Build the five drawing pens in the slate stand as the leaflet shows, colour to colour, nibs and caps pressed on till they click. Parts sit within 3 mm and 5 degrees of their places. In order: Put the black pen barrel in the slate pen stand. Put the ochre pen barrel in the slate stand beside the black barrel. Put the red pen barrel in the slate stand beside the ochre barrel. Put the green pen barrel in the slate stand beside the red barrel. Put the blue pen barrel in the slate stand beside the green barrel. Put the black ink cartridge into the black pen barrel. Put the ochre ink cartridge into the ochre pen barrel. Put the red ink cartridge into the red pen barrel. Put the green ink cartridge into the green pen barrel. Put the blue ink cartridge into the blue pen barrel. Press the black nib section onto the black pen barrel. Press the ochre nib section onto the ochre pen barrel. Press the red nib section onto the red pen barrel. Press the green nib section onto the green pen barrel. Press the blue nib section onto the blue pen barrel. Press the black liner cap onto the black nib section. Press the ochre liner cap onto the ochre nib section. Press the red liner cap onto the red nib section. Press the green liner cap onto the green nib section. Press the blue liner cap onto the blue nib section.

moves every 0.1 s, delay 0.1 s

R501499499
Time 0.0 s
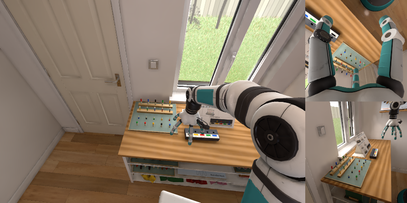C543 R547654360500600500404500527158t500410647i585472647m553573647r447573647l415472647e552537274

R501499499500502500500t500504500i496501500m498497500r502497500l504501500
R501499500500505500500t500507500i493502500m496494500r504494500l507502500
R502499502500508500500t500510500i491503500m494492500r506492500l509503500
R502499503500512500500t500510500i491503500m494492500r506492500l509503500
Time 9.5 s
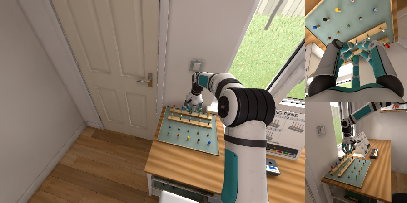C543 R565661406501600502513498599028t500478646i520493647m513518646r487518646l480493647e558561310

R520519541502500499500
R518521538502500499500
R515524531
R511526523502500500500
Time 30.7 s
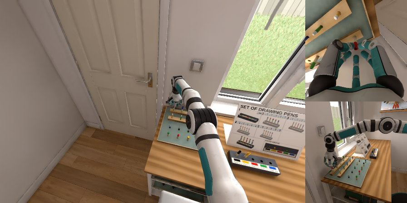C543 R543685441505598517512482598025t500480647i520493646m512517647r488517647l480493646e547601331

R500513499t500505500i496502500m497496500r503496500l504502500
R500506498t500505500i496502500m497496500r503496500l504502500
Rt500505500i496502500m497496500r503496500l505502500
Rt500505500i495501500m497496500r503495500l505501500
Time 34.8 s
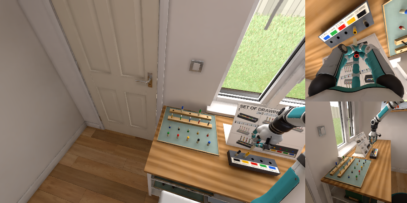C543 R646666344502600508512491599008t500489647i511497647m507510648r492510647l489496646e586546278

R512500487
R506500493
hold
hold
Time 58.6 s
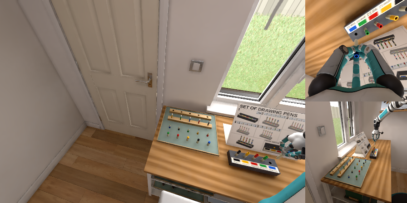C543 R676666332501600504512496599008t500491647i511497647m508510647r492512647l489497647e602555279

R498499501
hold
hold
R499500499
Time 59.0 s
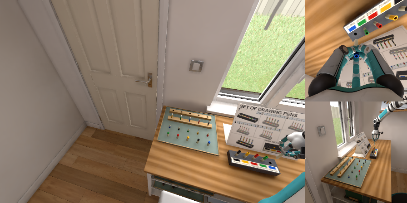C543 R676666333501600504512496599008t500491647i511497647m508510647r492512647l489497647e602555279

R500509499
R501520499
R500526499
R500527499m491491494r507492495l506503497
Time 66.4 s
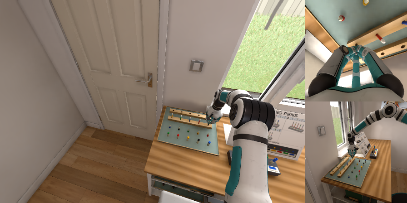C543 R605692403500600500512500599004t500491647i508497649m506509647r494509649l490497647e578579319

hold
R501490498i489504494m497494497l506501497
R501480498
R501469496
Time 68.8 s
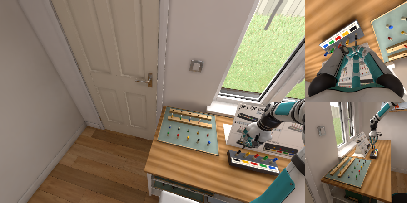C543 R629663344500600500512500599003t500491647i508497649m506508647r494509649l490497647e578542277

R500514499
R500516499
R499513499
R499510499
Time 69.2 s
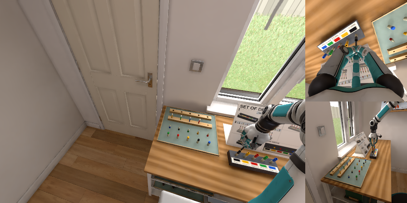C543 R629668344500600500512500599003t500491647i508497649m505508647r494509649l490497648e580544279

R500507499
R500504499i486505491m495491494
hold
hold
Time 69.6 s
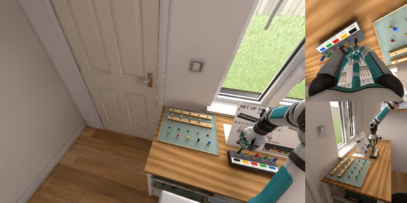C543 R629671344500600500512500599003t500491647i508497649m505508647r494509649l490497648e581545281

hold
R500508499
R500517499
R500522499
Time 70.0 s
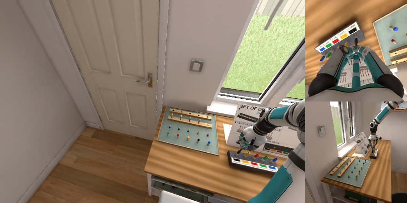C543 R629674344500600500512500599003t500491647i508497649m505508647r494509649l490497648e582546283

R500522499
R499518498
R499512498
R500506499
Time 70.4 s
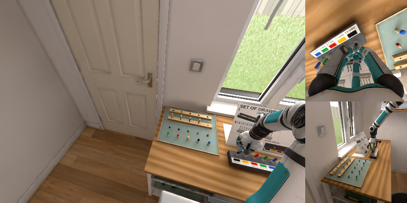C543 R629683343500600500512500599003t500491647i508497649m505508647r494509649l490497648e585549285

hold
hold
R500500499t500505497i490504494m497494496r506493495l505502497
Rt500502499i496501498m499498498r502498498l502501499
Rt500499500i500500499m500501500r500501500l499500500
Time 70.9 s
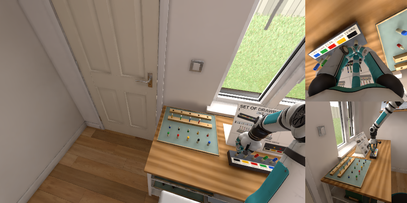C543 R629684344500600500512500599004t500491647i508497649m506508647r494509649l490497648e585549286

R500499499i501500499
Rt500499500i501500499m501500500r500501500l499499500
R499497499t500499500i501500499m501500500r499501500l499499500
R499491500t500497500i503499500m502502500r498502500l497499500
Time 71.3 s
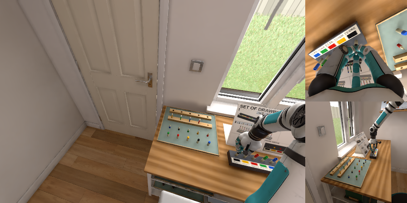C543 R629684344500600500512500599007t500490647i510497648m507510647r493510649l489497648e585549286

R496484502t500493499i507498499m504505499r496505498l495498499
R487483510t500491499i509497499m505507499r495506498l493498499
R476486519t500490500i510497499m506508500r495507499l491497500
R468491528l493498500
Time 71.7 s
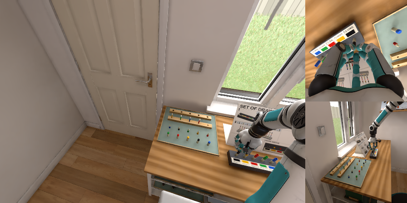C543 R625678347500600500512500599020t500482646i517494647m511515646r489515647l483495647e581547285

R463495532t500497500i504499500m502503501r498503500
R461498533
R461499532
R461500532
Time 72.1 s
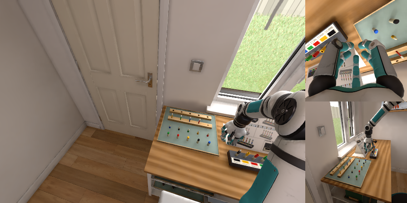C543 R611676359500600500512500599030t500477647i522493647m514519647r487518647l478493647e576548289

R461499532
R462499532
R462499532
R462500533
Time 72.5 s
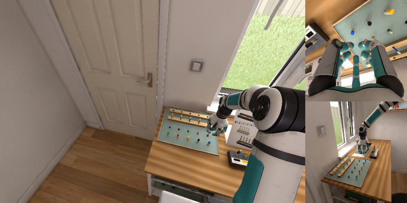C543 R591676375501600499512500599030t500477647i522493647m514519647r487519647l478493647e568552298

R462500533
R462500532
R462500532
R462501532
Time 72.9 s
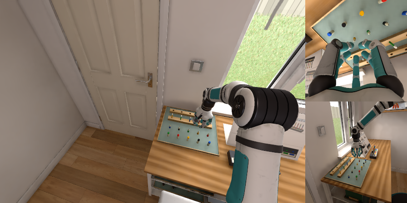C543 R574676390500600499512500599030t500477647i522493647m514519647r487519647l478493647e561558307

R462502532
R462503532
R463503532
R463504532
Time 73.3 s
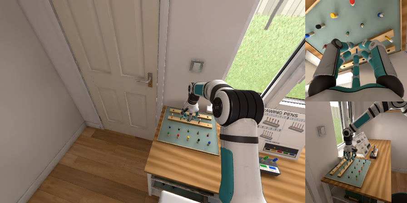C543 R557678404500600499512501599030t500477647i522493647m514519647r487519647l478493647e554568316

R463506531
R467509527
R473510522
R483511515
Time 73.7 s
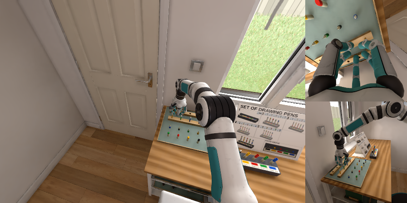C543 R541682417500600499512501599030t500477647i522493647m514519647r487519647l478493647e548582324

R491511508
R497506502
hold
hold
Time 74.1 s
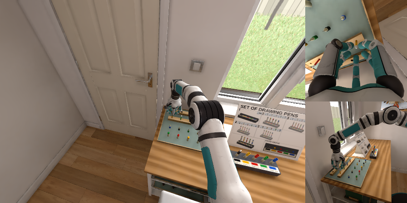C543 R537686421500600500512500599030t500477647i522493647m514519647r487519647l478493647e546587326

hold
R501507500t500502500i498501500m498498500r501498500l502500500
R501515500t500505500i495502500m497495500r503495500l505501500
R501515499t500505500m496495500r503495500
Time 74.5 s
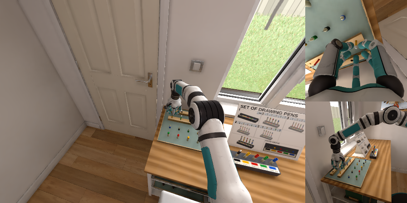C543 R537688421500600500512500599028t500478647i521493647m513518647r487518647l479493647e546589327

R501511498t500505500i495502500m496495499r504495499l505502500
R501505498t500505500i494501500m496494499r504495499l505502500
Rt500505500i494501500r504496500l505502500
Rt500505500i494502500m497495500r503496500l506502500
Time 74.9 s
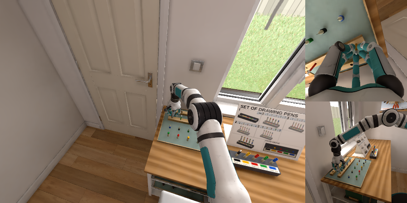C543 R537692421500600500512500599013t500485647i515495647m508512647r491512647l485495647e546590327

R500499499t500505500i494502499m497496500r503496500l506502499
Rt500505500i494502500m497496500r503495500l506502500
Rt500506500i492503501m495494502r504494501l507502500
Rt500502499m496494501r504494501l508503501
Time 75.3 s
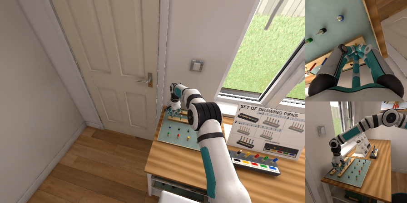C543 R537692421500600500512500599005t500490648i510497649m506509648r494509648l489497648e546590327

Rt500504497i493502496m496494494r504494495l507502497
Rt500507495i489503490m493490489r507490490l510503491
Rm494491491r506492491
Rm494492493l509503493
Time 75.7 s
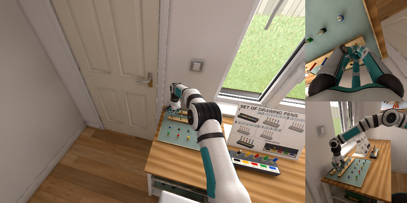C543 R537692421500600500512500599003t500490647i509497648m505507648r495508648l491497648e546590327

Ri490503494r506492494
hold
hold
R501489499
